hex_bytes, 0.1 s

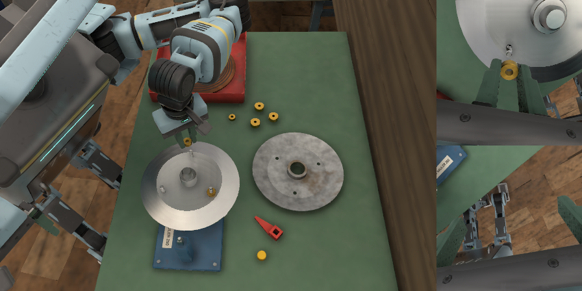R -329 527 144, 0 100 0, -49 0 -87, 110. L -115 696 475, 0 100 0, -88 0 -48, 20. Base. Camera 882, -5 84 55, 100 6 0

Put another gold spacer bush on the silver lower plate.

80080080080080080000081A7FB873800800800FFF800800800
